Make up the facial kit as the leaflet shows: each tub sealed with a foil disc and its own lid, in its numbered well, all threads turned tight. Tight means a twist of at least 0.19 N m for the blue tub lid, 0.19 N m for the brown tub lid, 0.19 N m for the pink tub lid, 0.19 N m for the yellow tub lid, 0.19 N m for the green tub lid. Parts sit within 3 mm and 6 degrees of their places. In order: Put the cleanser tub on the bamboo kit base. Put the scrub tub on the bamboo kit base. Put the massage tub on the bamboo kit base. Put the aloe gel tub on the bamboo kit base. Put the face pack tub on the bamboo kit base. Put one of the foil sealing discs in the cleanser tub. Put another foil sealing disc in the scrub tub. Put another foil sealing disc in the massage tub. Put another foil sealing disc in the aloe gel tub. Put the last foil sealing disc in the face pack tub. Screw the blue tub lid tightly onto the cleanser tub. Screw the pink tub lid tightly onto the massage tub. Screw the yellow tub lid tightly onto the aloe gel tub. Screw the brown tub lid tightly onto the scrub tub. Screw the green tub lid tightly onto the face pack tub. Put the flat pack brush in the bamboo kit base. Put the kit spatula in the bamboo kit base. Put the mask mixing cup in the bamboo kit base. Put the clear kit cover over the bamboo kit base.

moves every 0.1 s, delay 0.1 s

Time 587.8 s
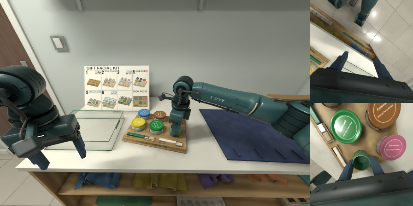C529 R522589344498600507540494591047e588542304 L437571296500600500407500462076e371527262

R500503500497500499500
R499504502494500498500
R499508502494500498500
R499511501497500499500
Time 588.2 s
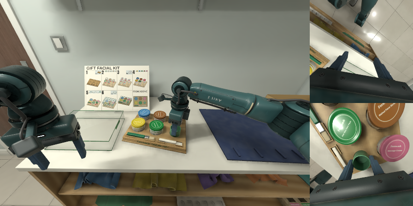C529 R522591344499600502540499592047e587542304 L437571296500600500407500462076e371527262

R500508501
hold
R500502500500500500500
hold
R500500500
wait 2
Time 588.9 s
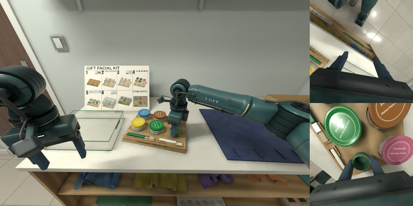C529 R522593344500600500540500592047e585544305 L437571296500600500407500462076e371527262

hold
R500500500500500500511
hold
hold
hold
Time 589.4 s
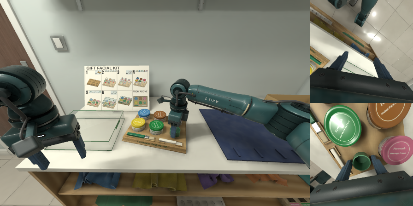C529 R522593344500600500540500592058e585544305 L437571296500600500407500462076e371527262

L500500500500500500503
R500491500 L495501506500493500500
R500479500500502500522 L488502514500484500500
R494472500500513500500 L484503518500472500500
R486472499500527500500 L485503517500461500500
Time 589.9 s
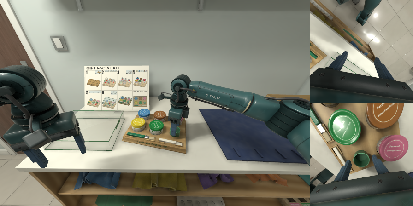C529 R522588344500600500543500590066e585542305 L434571300500600500414500449079e371527261

R479479498500539500500 L486502516500454500500
R475486498500546500500 L486502516501452500500e500498497
R472493499500549501500 L486502516501451500500
R471496499500549501500 L486502516501451500500
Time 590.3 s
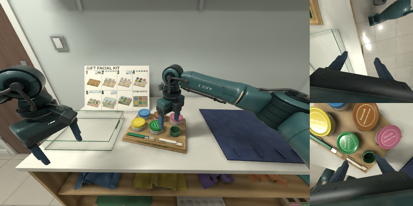C529 R513580344500600500585500552080e578537307 L428572307500600500464500407079e370529260

R471498498500549501500 L486502515500452500500
R470498498500550500500 L486502516500452501500
R471498498500550500500 L486502516500452501500
R471498498500549501500 L487502516500452501500e501498502
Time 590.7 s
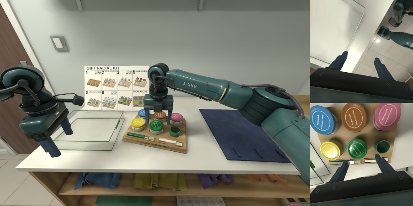C529 R500579343500600500599500484080e567535309 L422573313500600500532500405079e370529260

R471498498500549501500 L487502516501451500500e501496500
R471498498500549500500 L487502516501451500500
R471498498500549500500 L486502516501451501500
R471498498500549500500 L486502516500452501500
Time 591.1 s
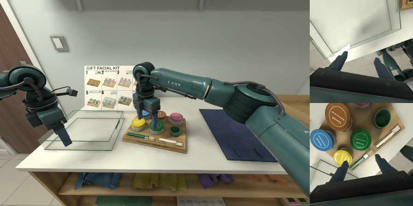C529 R488578342500600500565500424080e556533310 L416574320500600500586500449079e370528261

R473498498501545501500 L486502515500452500500
R475498498501539500500 L486502515501451500500e502497503
R478499499500527500500 L486502516501451501500e503495504
R481499499500516501500 L487502516500452501500e504495506
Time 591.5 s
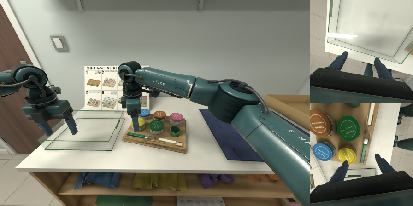C529 R477577342501600500510500400080e545532309 L410575326500600500599500517079e371528262

R488500499500507501500 L487502516500452500500
L486502516500452500500
R499500500500500500500 L486502515500452501500
L486502515500452501500
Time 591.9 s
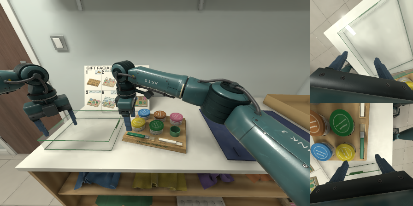C529 R473576341500600500500500400080e539531308 L404575333500600500565500576079e372526265

L487502515501456501500e504495506
L487502515501462501500
L488501515500473500500
L488502513500484500500
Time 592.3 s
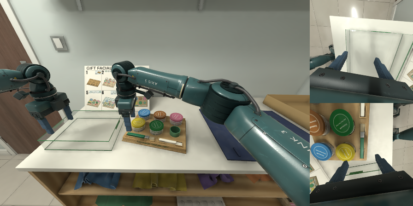C529 R473577342500600500500500400080e539531308 L399576339499600500511500599079e374525268

L493501509500493500500
L497501503
hold
hold
hold
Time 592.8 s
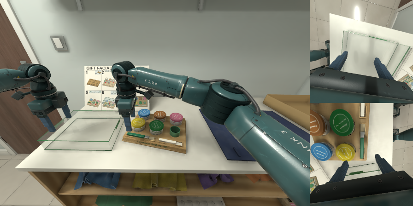C529 R473577341500600500500500400080e539531308 L396577342500600500501500600079e375525270

B502504500
B505511500
B509520500
B512526501
B513529501
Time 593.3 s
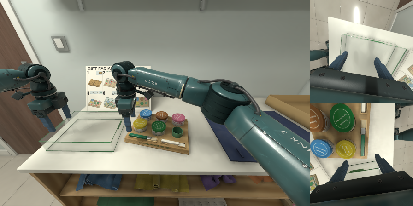C529 R473577342500600500500500400080e539531308 L396577342500600500502500600079e375525270

B513527501
B511522500
B507514500
L501499500
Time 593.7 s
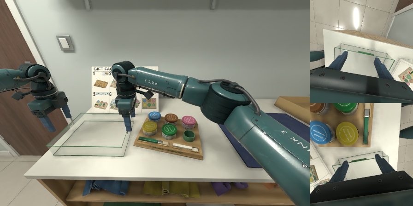C529 R473577341500600500500500400080e540531308 L396577342500600500502500600079e375525270

hold
R501499500
hold
hold
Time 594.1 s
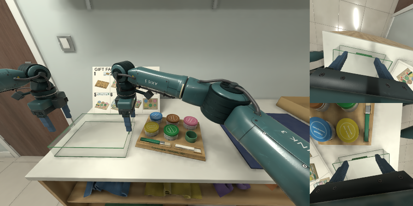C529 R473577342500600500500500400080e539531308 L396577342500600500502500600079e375525270

hold
R500507505500501500500 L498505506
R499515508500502500500 L496511510
R499521507 L497516509
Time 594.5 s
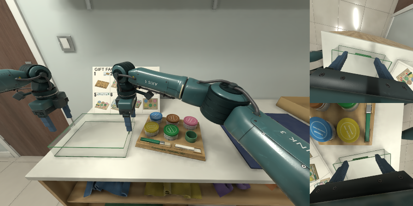C529 R473578343500600500500500400080e539532308 L396578344500600500502500600079e376525271

R499521503 L498518503
R500520501 L499518500
R500518500 L500517500
R500516500 L500515500
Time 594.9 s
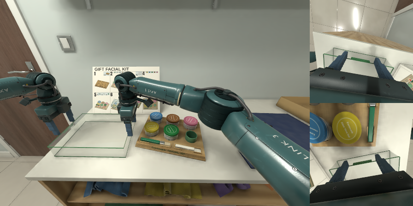C529 R473587344500600500499500400080e538536308 L395585345500600500502500600079e376527273

R500513500 L501513500
R498508500 L503508499
R495503500 L506503500
R492500500 L507500500
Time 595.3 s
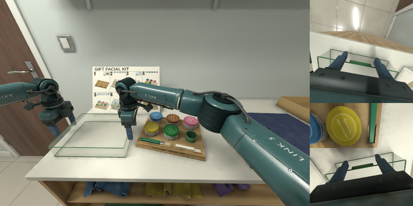C529 R473592344500600500498500400080e539539309 L395590345500600500501500600079e376529273

R489500500 L510500500
R489500499 L511500500
hold
hold
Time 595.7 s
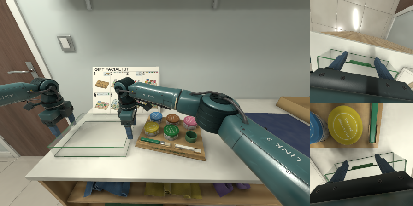C529 R473592345502600500499500400080e537539308 L395590345498600500500500600079e376529273

R489487497 L511487500
R490473497 L511472500
R490459497 L511458501
R492454496 L512453501e506482501
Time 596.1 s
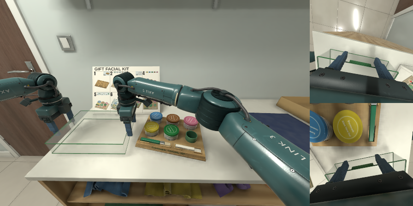C529 R473585345502600500499500400080e536536308 L395583345498600500500500600079e376528273

R499458497 L519459501
R509468496500501502500 L530468502500502498500
R524480496500502502500 L545480504500503498500
R536489495500503502500 L556488506500505498500
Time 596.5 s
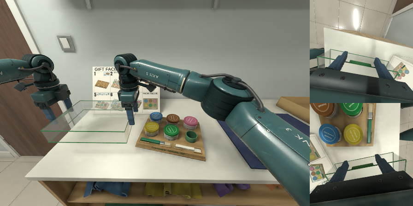C529 R478570345502600500498500400080e539528307 L401569345499600500501500600079e379522274

R542495495500504503500 L563494507500505499500
R542497495500504503500e550494499 L563497507500505499500
R542498495500504502500e548492495 L563498507500505498500e527488523
R542497495500504501500 L563498506500505497500
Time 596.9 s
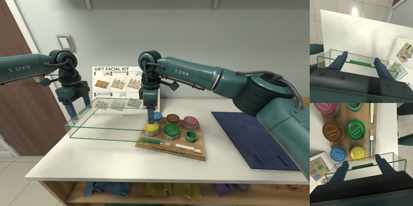C529 R498569343501600500492500400080e560527309 L421567349498600500507500600079e386518282

R542498495500504502500 L564498506500505498500
R543498496501504502500 L564498506500505498500
R542497496501504502500 L563498506500505498500
R542497496500504502500 L563498505500505497500
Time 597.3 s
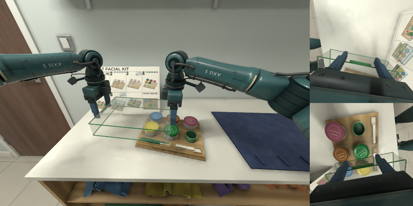C529 R520569342501600500486500401080e580526305 L443567352498600500513500599079e397515291

R542497497500504502500 L563499505500505498500
R542498497500504501500 L563498505500505498500
R542499497501504501500 L563500504500505498500
R539502498501503502500 L561503504500505497500
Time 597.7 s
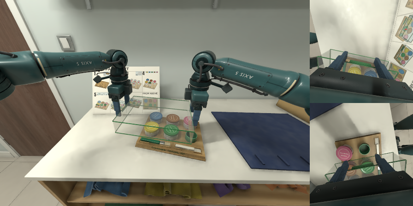C529 R540569340501600499480500402080e596528297 L465567355498600500519501598079e413514299

R531509499501502502500 L552510502
R519516500 L539516499
R505519501500500501500 L525520498
R496519501 L515520497500501498500
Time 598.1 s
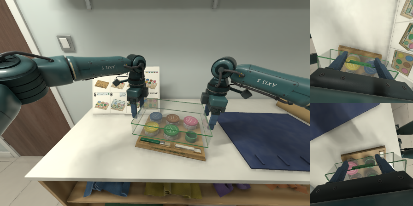C529 R555575340501600500477500403080e607532290 L480572357498600500522501598079e426516305

R492518501 L511519497
R492515501 L511516496
R492508501 L511508496
L511502496
